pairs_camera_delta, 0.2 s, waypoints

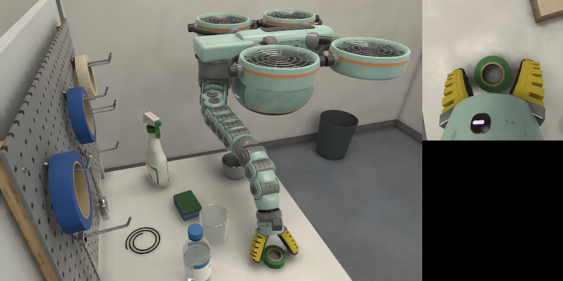R 171 310 833, 14 99 -4, -97 13 -20, 76. Camera 736, 0 -84 -55

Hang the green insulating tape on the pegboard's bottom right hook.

position x=-1 y=+0 z=+0 rotation rx=+0.0 ry=+0.0 rz=+0.1 grip=-40
